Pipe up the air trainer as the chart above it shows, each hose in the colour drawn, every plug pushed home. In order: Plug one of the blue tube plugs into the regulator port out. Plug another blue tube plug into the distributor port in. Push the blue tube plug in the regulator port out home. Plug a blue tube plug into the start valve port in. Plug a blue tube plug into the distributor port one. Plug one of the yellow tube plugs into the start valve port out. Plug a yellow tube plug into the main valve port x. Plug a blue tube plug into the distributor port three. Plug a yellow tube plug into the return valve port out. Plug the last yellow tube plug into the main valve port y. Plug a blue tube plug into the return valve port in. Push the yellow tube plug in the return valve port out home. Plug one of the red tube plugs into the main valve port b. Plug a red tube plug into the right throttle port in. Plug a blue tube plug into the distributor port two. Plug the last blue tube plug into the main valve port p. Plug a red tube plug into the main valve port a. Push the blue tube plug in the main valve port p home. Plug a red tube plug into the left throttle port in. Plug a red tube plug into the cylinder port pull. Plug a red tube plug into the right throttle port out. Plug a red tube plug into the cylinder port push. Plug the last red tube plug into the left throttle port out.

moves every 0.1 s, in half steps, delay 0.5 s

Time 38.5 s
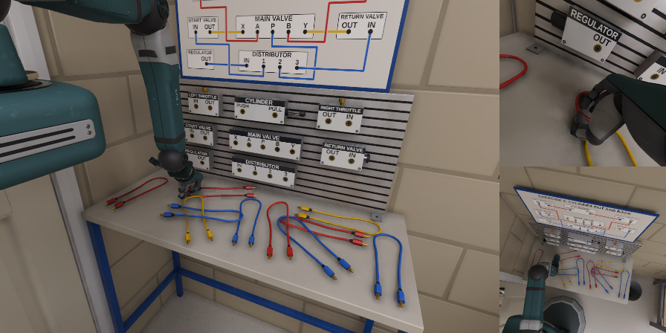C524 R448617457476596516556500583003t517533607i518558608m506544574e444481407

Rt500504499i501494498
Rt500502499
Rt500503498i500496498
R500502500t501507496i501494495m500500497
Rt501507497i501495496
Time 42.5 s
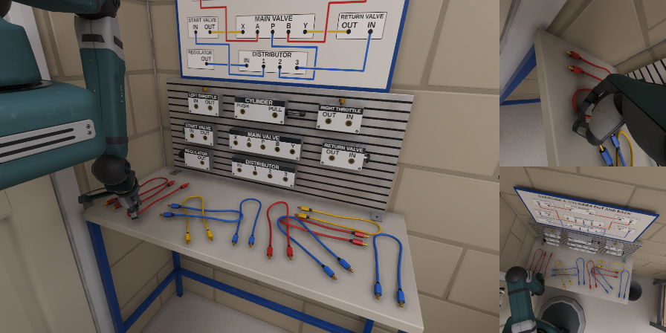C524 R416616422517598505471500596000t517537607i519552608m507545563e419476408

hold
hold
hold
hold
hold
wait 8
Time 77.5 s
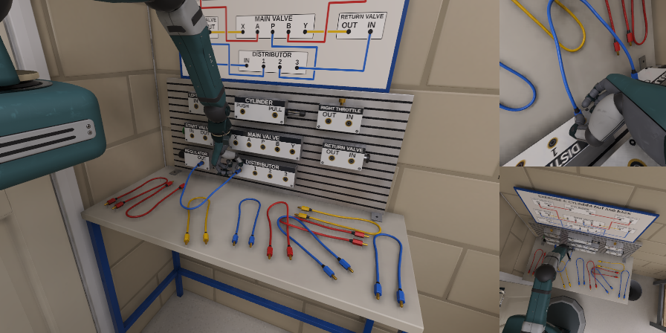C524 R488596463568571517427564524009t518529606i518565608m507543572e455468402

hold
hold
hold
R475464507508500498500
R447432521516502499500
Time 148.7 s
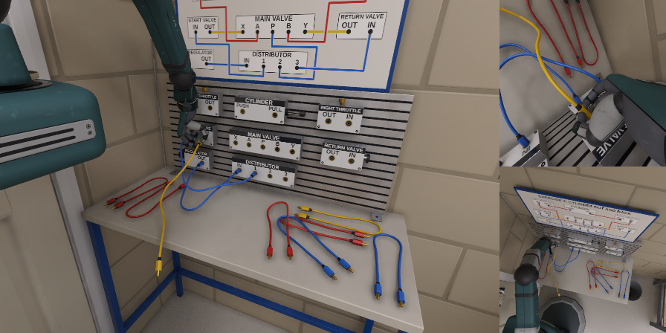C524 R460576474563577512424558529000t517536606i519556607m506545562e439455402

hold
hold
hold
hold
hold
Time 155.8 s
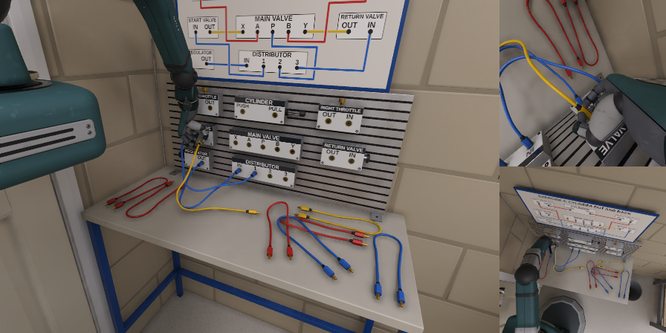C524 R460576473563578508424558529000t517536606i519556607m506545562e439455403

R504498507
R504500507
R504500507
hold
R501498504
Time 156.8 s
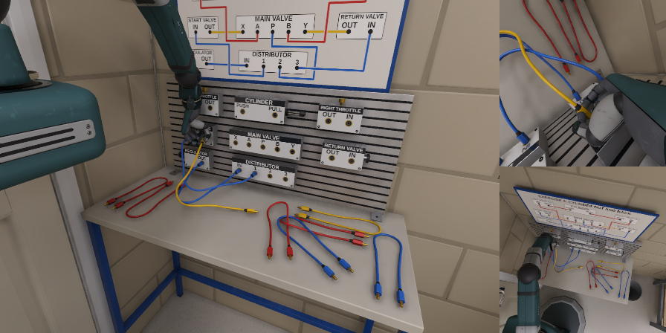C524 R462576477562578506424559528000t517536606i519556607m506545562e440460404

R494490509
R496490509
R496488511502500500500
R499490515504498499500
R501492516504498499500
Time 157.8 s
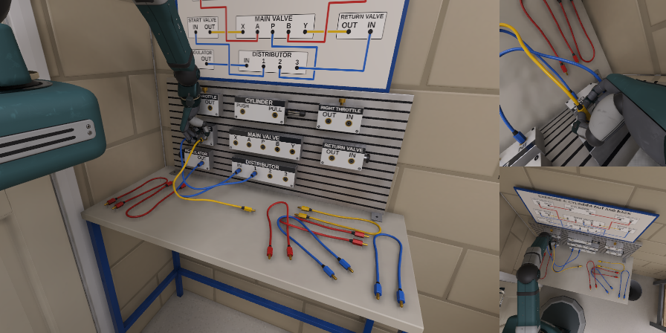C524 R461575478562578507424558528000t517536606i519557608m506545562e439459404

R507492527
R507492523
hold
hold
R505494517
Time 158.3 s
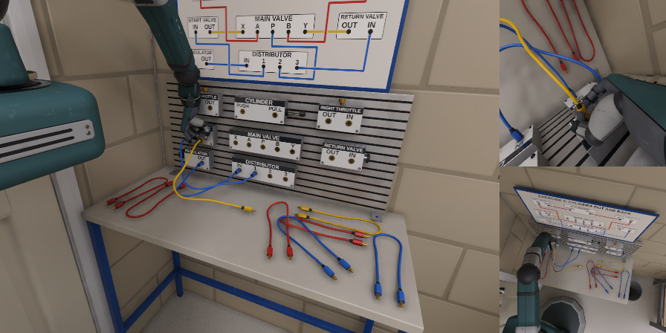C524 R461575480563577509424559527000t519536606i519557608m506545562e439461404

R505494513
R502496510
R501498504
R500498500
R500498498
R500498498
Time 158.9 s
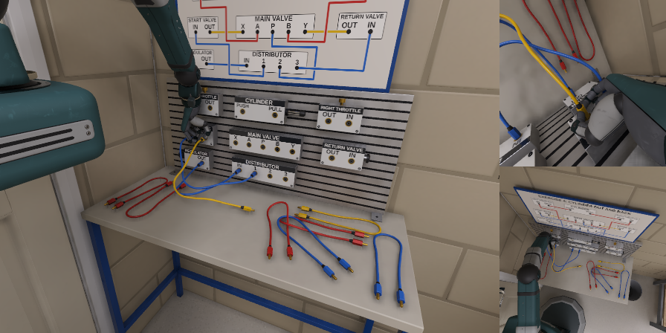C524 R461575480563577510424559527000t519536606i519556608m506545562e439461404

hold
hold
R498500500500500500500
hold
hold
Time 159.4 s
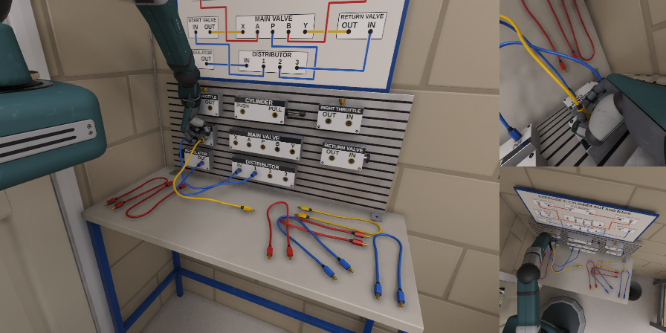C524 R461575480563577510424558528000t518536606i519556609m506545562e439459404

hold
Rt502513493i502487492
R498496498t500502499i500497499
R493486495t500498500i500501500
R487472488t500500499
R492462471t500498499i499502499
R499460453500502500500t500500499i500498498
R507462442500504500500t499492500i499506496m500499503
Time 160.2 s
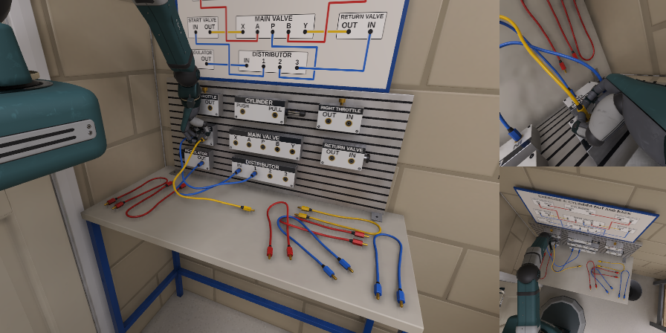C524 R461575480563577510424558528001t518535606i520556609m506545562e439459404

R509468443t500494501i499508498m500499506
R509482464498504500500i499507499
R504494487498502500500m500500506
Rm500500506
hold
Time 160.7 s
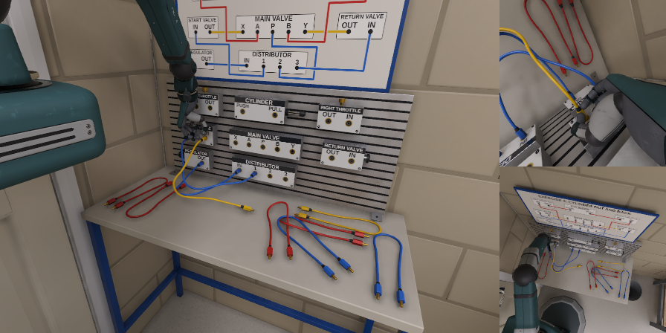C524 R460568473563577510424558528004t517533606i518559609m506545563e438447399

Rm500499503
hold
R510494490502508502500m500500501
R527482474509522502500
R541472461513532504500
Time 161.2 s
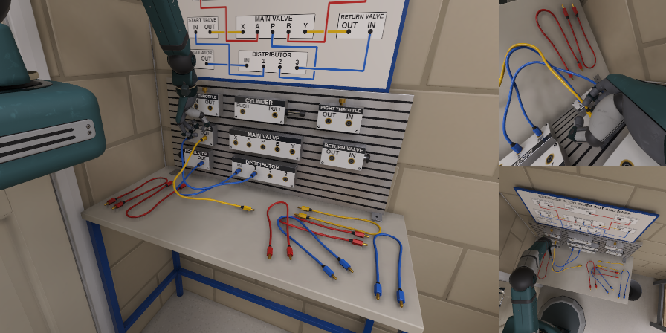C524 R461565467563577509424558529013t517527607i517567608m506544572e439443397

R549468458515534503500
R549470458515534503500
R549470458515534505500
R549470458513536505500
R549472458513536505500
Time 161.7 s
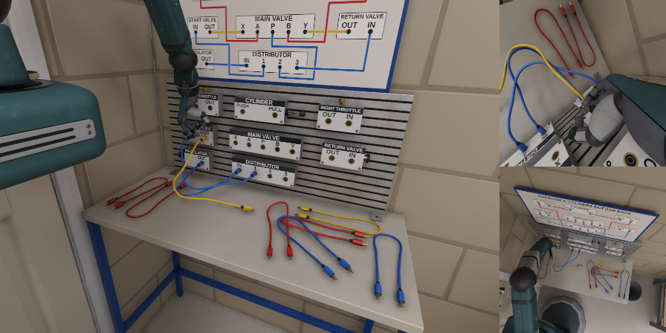C524 R465562463563578505427556539013t517527607i517567608m506544574e441438393

R547478460515534505500
R545488460515534505500
R544500463515534505500
R540514466517534505500
R537532470517532505500
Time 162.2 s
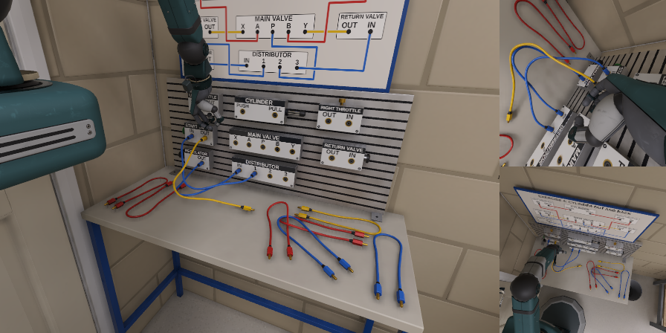C524 R477554452560580496442546567013t517527607i517567608m506544574e447428384

R533552473518532507500
R532568475520532506500
R530578476520532506500
R526584476522530506500
R526584478522530506500
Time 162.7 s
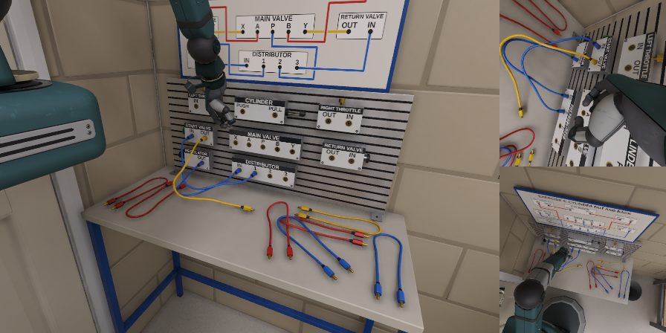C524 R486554443554584491462534586013t517527607i517567608m506544574e451425380

R526586478522530508500
R526586478522530508500
R522586479520526506500
R517586484517520505500
R510582490513514504500
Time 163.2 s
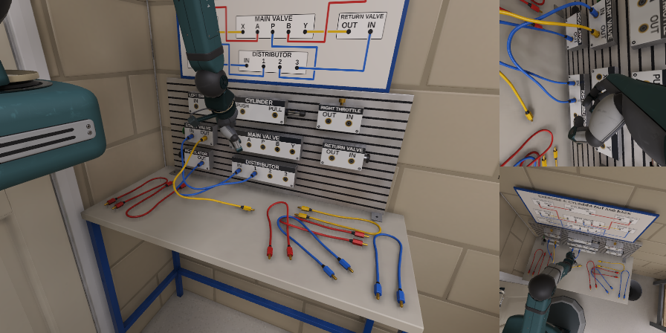C524 R494574436546589492490514599013t517527607i517567608m506544574e462441387

R505578495
R502558498
R500528498
hold
hold
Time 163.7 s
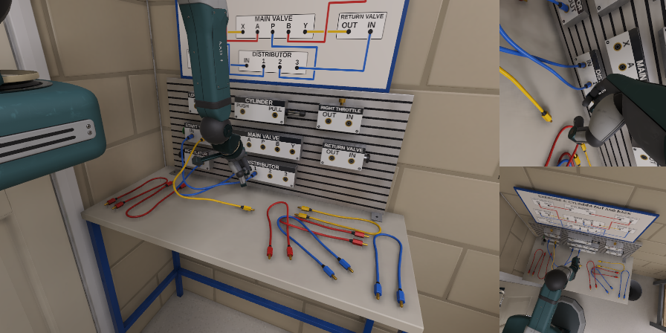C524 R499594432539592497512498599013t517527607i517567608m506544574e470458391

hold
R500500502
R500510502
R500530502
R500542502
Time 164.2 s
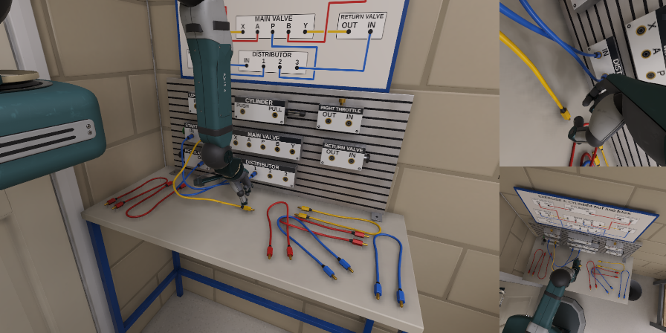C524 R500606431538592498515496599013t517527607i517567608m506544574e472470393

R500540502
R500530500
R498522500
R500514500
R500508500
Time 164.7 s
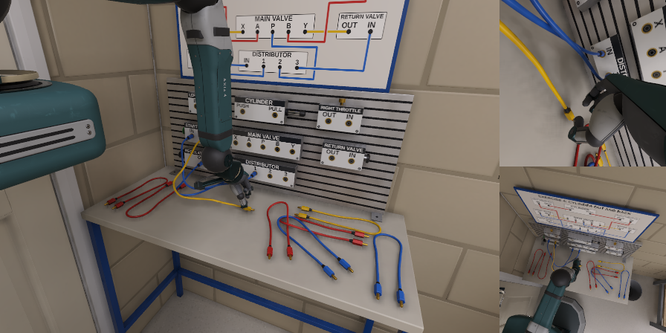C524 R500611432538592498515496599013t517527607i517567608m506544574e473475394

hold
hold
Rt500505500i500495500
hold
hold
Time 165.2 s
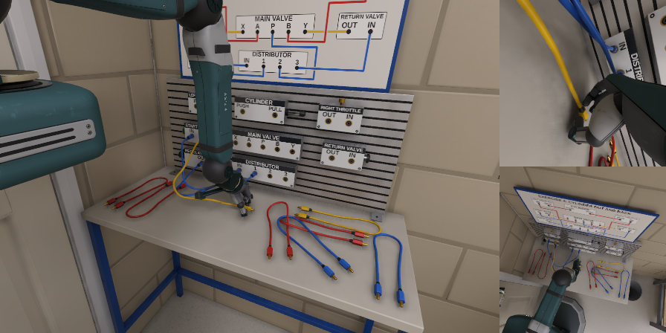C524 R500616432538592498515496599013t517527607i517567608m506544574e473480394

Rt500502500i500495500
Ri501495500
Rt500502500i501495500
Rt500503500i501495500
Rt500502498i500497498
Rt502510494i502490493m500500497
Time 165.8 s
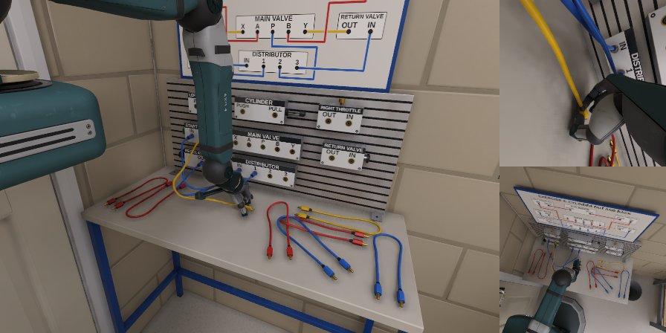C524 R500616432538592498515496599006t517532607i518562608m506544574e473480394

Rt502517489i503484488
Rt502519489i504483488m500500497
Rt502519490i504481487m500500497
Rt502518491m500500497
Rm500500497
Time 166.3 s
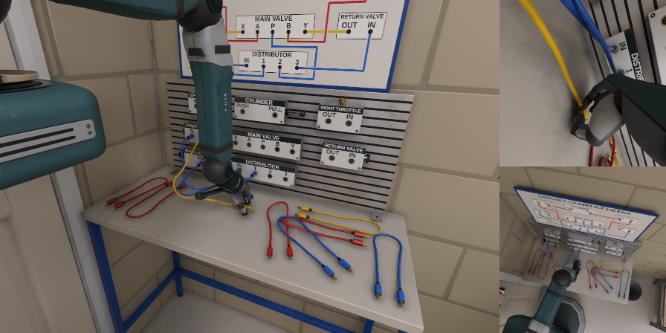C524 R500616432538592498515496599002t518533606i519558608m506544574e473480394

Rt501517491m500500497
hold
R500492500m500500497
R500474500498498498500
R500452500495494497500m500500497
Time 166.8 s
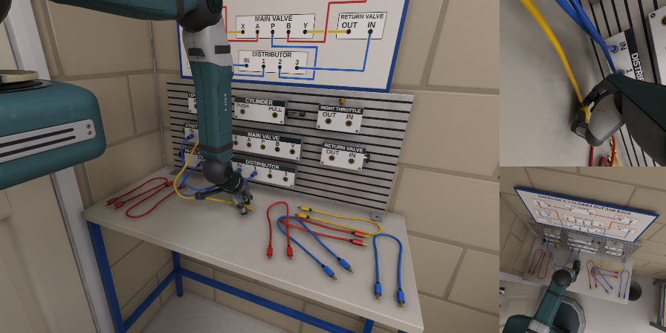C524 R500616432538592498515496599000t519536605i518558608m507544569e473480394

R496434503489488494500
R493430507484480491500
R490446512482474489500i505480486m500501499
R487464515480472490500
R483474518480470490500
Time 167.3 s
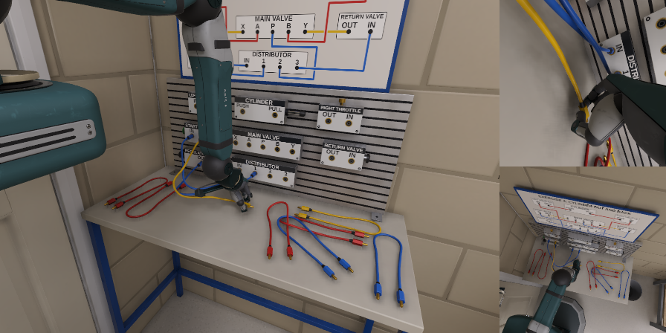C524 R500611432539592498513497599000t519536605i518558608m507544565e472475394

R481476518482470489500
R483476518482470489500
R481476518482470489500
R483476518482470489500
R483476516482468491500
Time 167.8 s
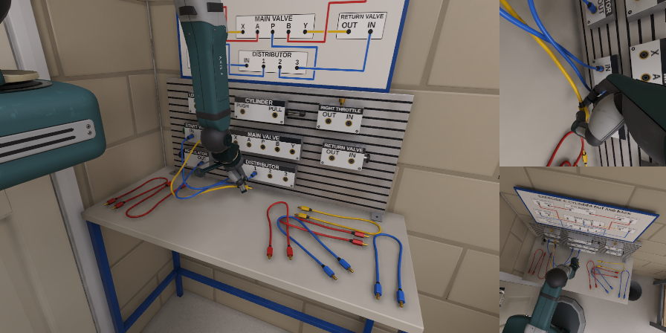C524 R498599435547588494493511599000t519536605i518557608m507545563e469463393

R481476518482468491500
R481476518484468491500
R483476518484468491500t501517491i505480484
R483476516484468491500
R483476516484468491500
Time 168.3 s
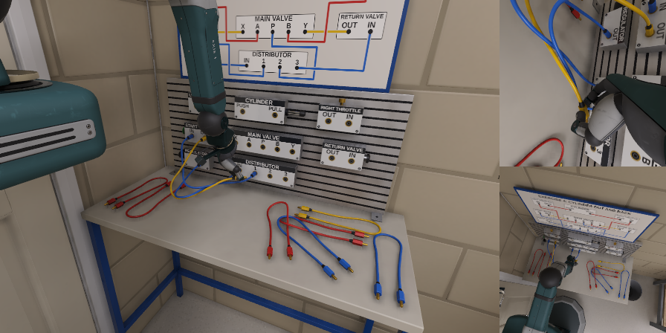C524 R493592440559581495466531589000t519536605i518557608m507545563e462455394

R483476518484468493500
R483476518484468493500
R483476516484468493500
R483476516484466493500
R483476518484466493500t501516492
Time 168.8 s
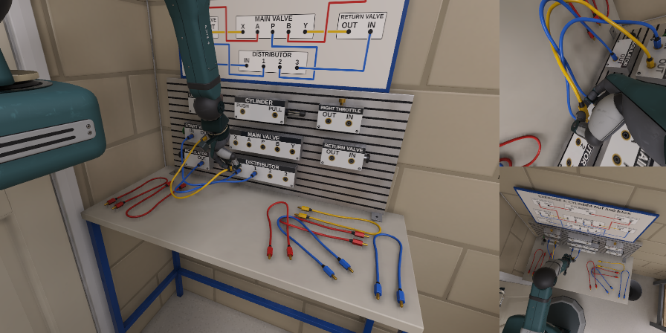C524 R489585444566575502446546570000t519536605i518557608m507545563e458450394

R485474519486466493500
R491476524487470495500
R501482536491478496500
R511490547493486497500
R518496549
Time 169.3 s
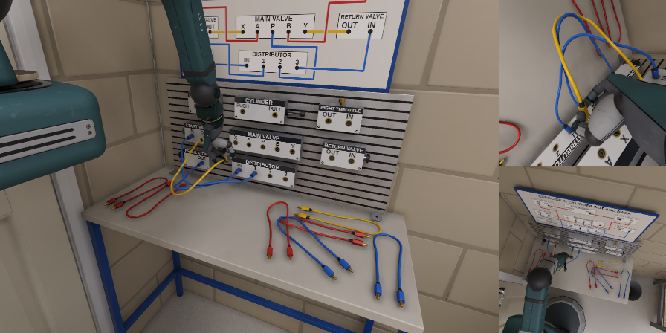C524 R485579449569571512432559544000t519536605i518557608m507545563e453446394

R519498543
R511500524
hold
R500500502502498500500
hold
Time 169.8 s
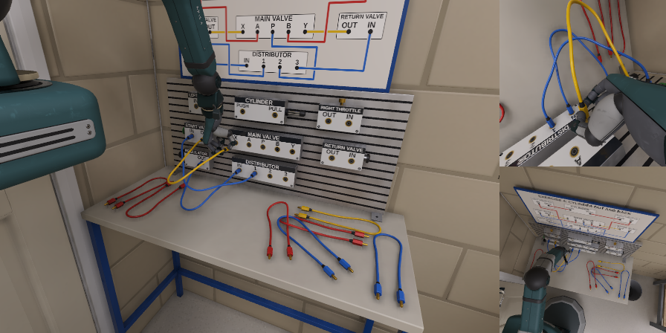C524 R485575458569570519428564526000t519536605i518557608m507545563e452446395

R500500500
R500500498500500500500t500516493i505479483
hold
R500498502500498500500
R501498506499486494500
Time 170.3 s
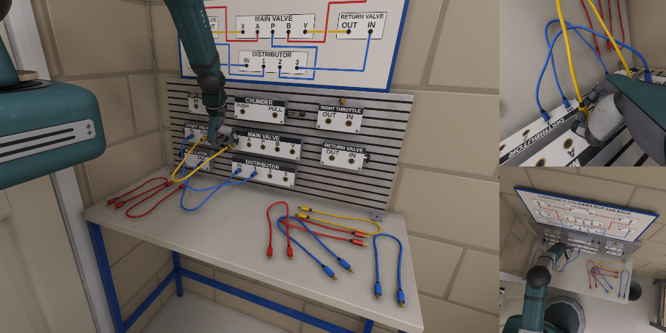C524 R487575463569570520428564526000t519536605i518557608m507545563e453450397

R502498510500476490500
R504500509500480492500
R504500509499490496500
R504500509
R504500507
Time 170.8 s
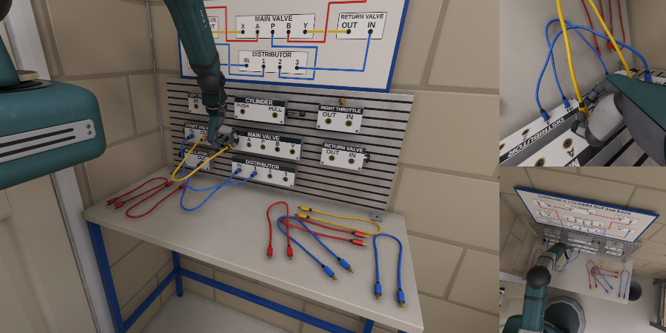C524 R487575463569569522428565523000t519536605i519557608m507545563e452450397

R504500507
R504498507
hold
hold
hold
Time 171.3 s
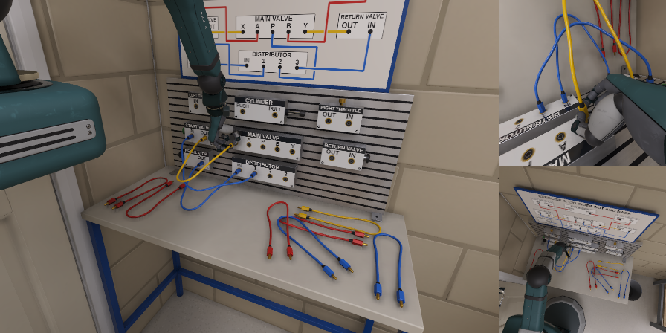C524 R488575466569566529428568516000t519536605i519557608m507545563e453451397

R501498506502502500500
R504498509
R505496513504502499500
R507496515
R507496513
R507496515
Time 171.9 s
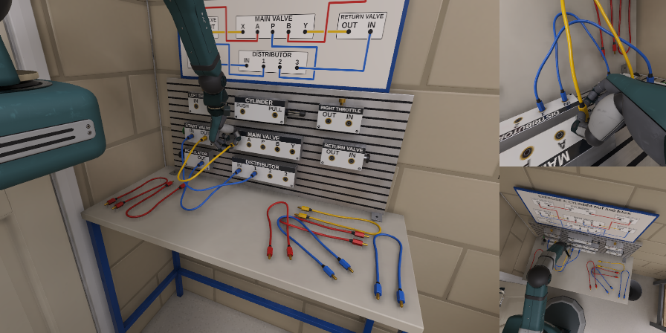C524 R489575466569566529428568516000t519536605i519557608m507545563e453452397

R508496519
R510496520
R511496522t499515494i505479482
R510496518
Rt501518489i504481487
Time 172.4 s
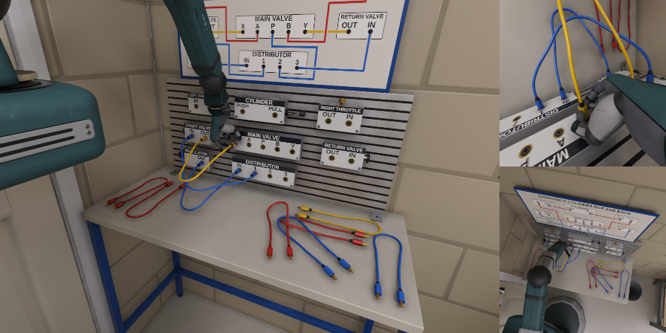C524 R489575468570566529429568518000t519536605i519557608m507545563e453453398

hold
R508494519
hold
R507496517
R507496513
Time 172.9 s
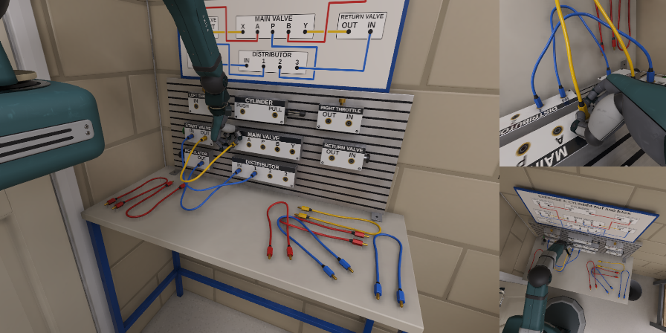C524 R490575469570566529429568518000t520536605i519557608m507545563e453454398

R504498507
R500498502
R500500498
R500500498500500500500
hold
hold
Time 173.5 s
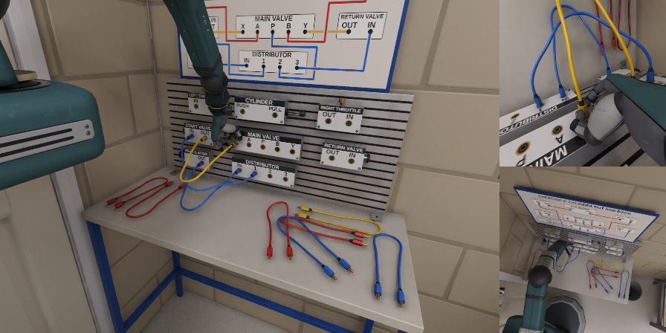C524 R490575469570566529429568518000t521536604i519557608m507545563e453454398

Rt500509496i502489494
Rt500499500i500499500
Rt500498500i500502500
Rt500496502i499504500
Rt500496500i500504499
hold
Ri500503499m500499502
Rt499500500m500499506
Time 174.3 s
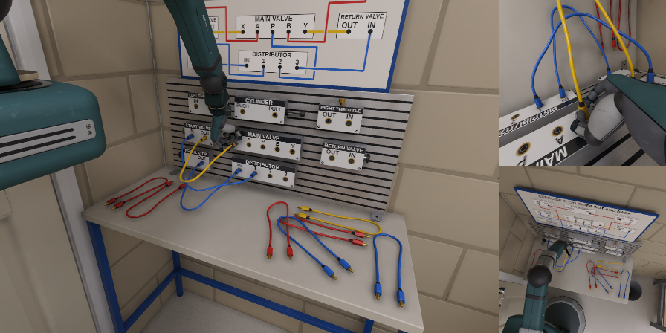C524 R489575469570565529429568518001t520535605i518558609m507545563e453453398

R495496497t498500501
R484486493500498500500m500500506
R474480481t499498501i500501500m500500506
R466478464500496500500
R463484448t499497500i499502500
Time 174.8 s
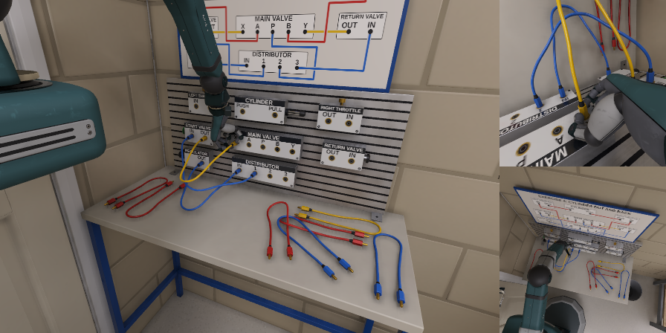C524 R490575469570565529429568518008t520531605i518563608m507544564e453453398

R462486444500496500500m500500502
R471490455
R485494476i500501500
hold
hold
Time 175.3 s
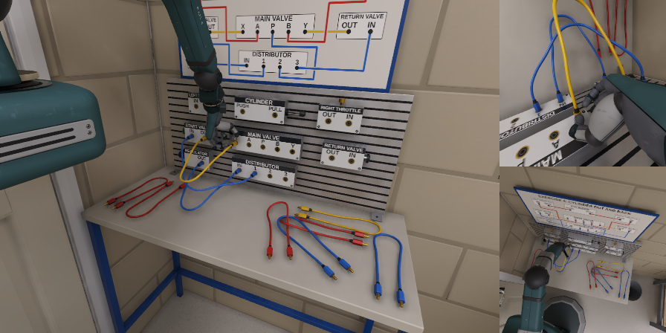C524 R484571464569565531428568516010t518529606i518565608m507544573e450445395

hold
hold
R505492487503514504500
R511486471506528509500
R511482463508536511500
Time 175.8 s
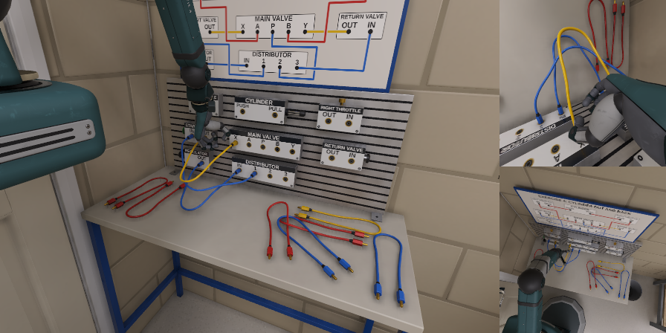C524 R479569456569565532428568516012t517527606i517567608m507544575e448440393

R511482463510536510500
R511482465510536510500
R513484465508536511500
R515482464508536511500
R513482465508536511500
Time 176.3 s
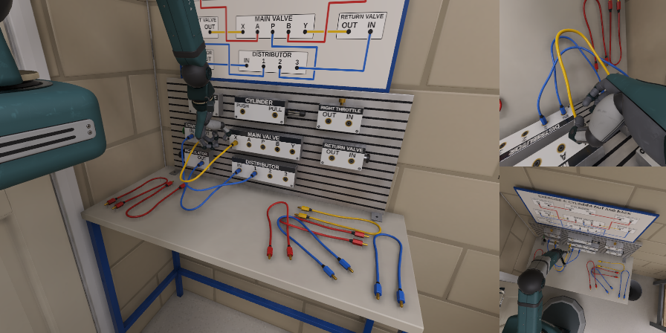C524 R480567452570567525428565527012t517527606i517567608m507544575e449437390

R513484465508536511500
R514484467510534510500
R514484467510534510500
R515482464510536510500
R515484464508536511500
